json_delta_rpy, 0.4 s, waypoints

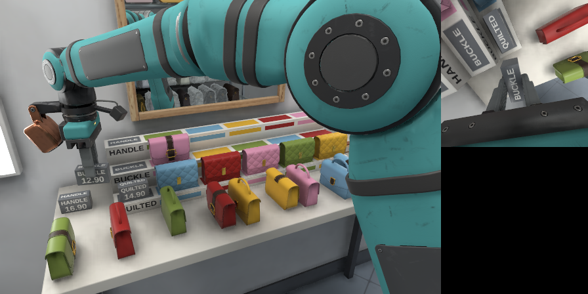R 757 368 121, -1 0 -100, -97 25 0, 27. Base. Camera 77 345 436, 84 -37 -40, -41 -91 -1

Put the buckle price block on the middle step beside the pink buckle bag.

{"arm": {"position": {"x": 43.0, "y": -76.7, "z": 24.7}, "rotation": {"roll": 0.0, "pitch": -0.2, "yaw": 11.9}, "grip": 0.00}, "base": {"forward": -0.1, "left": 0.0, "turn_left": 0.0}}
